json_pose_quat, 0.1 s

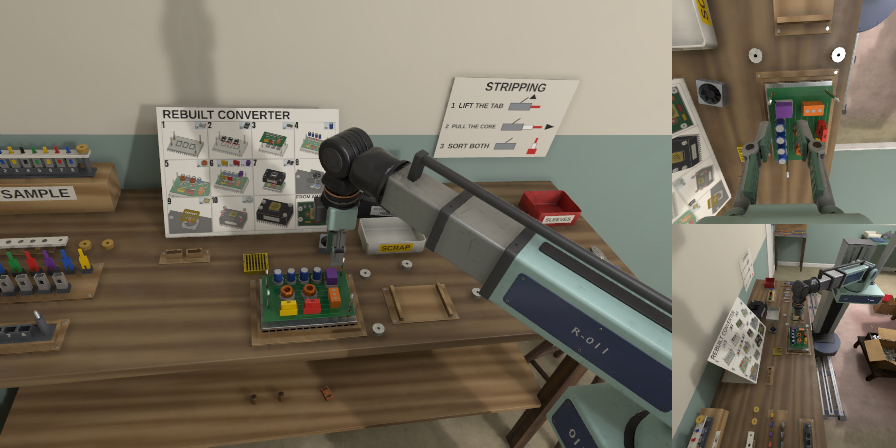R 440 -478 136, 0 0 -100, 0 100 0, 33. Base. Camera 595 152 753, -18 -74 -64, -98 16 9
{"arm": {"position": [0.440, -0.478, 0.136], "rotation": [0.002, -0.001, -1.000, -0.001], "gripper": 0.033}, "base": [0.000, 0.000, 0.000]}

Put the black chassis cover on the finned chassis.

{"arm": {"position": [0.439, -0.477, 0.140], "rotation": [0.003, -0.001, -1.000, -0.001]}}
